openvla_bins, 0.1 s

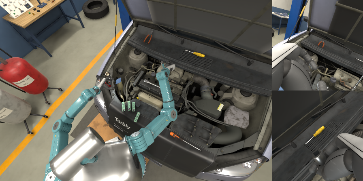R 265 -240 1086, -15 -61 78, 99 -3 16, 0, tips 8 52 119, 19 41 120, 6 45 62. L -165 -53 997, 91 7 42, 12 90 -42, 18, tips 18 -24 107, 17 -70 108, 7 -43 74. Base. Camera 2006, -7 -48 -88

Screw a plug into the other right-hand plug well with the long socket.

128 128 129 128 128 128 1 128 128 128 128 128 128 128 128 128 128 128 128 128 128 128 48 128 128 128 128 128 128 128 128 128 128 128 128
